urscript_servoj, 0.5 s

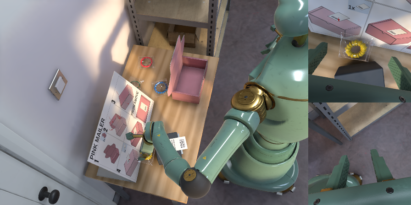R joints -1 74 -55 136 10 -66 -83, 285 -299 768, 53 3 -85, 11 -99 3, 40. L joints 76 102 -95 121 76 -63 -99, 350 529 885, 30 19 -93, 55 -84 1, 110. Torso joints 315. Base. Camera -101 709 2153, 39 -25 -88, -71 -69 -12
servoj([-0.0192, 1.2993, -0.9585, 2.3788, 0.1807, -1.1542, -1.4472]) # right
rq_move(163) # right
servoj([1.3276, 1.7802, -1.6604, 2.1031, 1.3289, -1.0980, -1.7212]) # left
rq_move(0) # left
set_torso([0.315])
set_base([0.000, 0.000, 0.0000])

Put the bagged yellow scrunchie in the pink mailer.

servoj([1.2292, 1.6242, -1.7354, 1.9041, 1.2982, -0.9470, -1.7394]) # left
set_base([0.000, 0.000, -0.0005])
